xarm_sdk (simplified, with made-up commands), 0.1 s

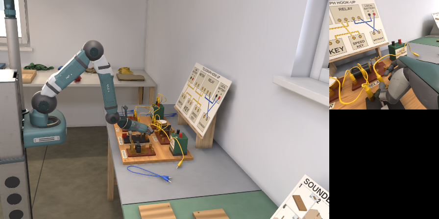R 590 -13 75, 62 49 -61, 62 -79 0, 11, tips 18 29 106, 18 65 108, 6 43 74. Base. Camera 38 -1443 755, 39 86 -33, 92 -39 7
arm.set_servo_cartesian([590.1, -12.7, 75.4, 179.9, -52.3, 38.4])
arm.set_gripper_position(94)
arm.move_thumb(17.6, 28.5, 106.3)
arm.move_index(17.8, 65.1, 107.8)
arm.move_middle(6.5, 43.2, 74.3)
base.move(0.0, 0.0, 0.0)

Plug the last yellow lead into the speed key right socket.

arm.set_servo_cartesian([592.5, -10.8, 75.4, 179.9, -52.3, 38.4])
arm.set_gripper_position(93)
arm.move_thumb(17.5, 28.7, 106.3)
arm.move_index(17.8, 65.1, 107.2)
arm.move_middle(5.8, 43.1, 73.8)
